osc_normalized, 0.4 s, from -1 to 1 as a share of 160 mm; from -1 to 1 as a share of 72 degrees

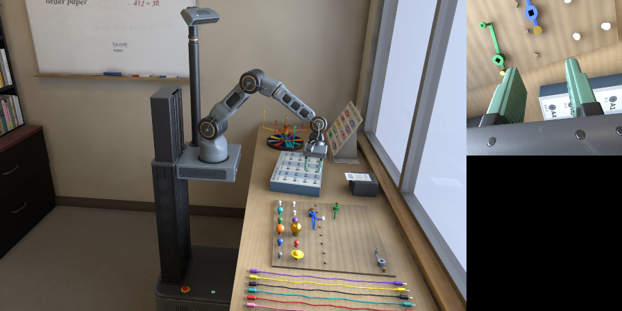R 528 -214 206, -6 -26 -96, -99 16 2, 44. Base. Camera 359 -1688 896, -11 91 -40, 99 12 1

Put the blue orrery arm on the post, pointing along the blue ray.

[0.051, -0.340, -0.578, -0.026, -0.004, -0.003, 0.05, 0.000, 0.000, 0.000]
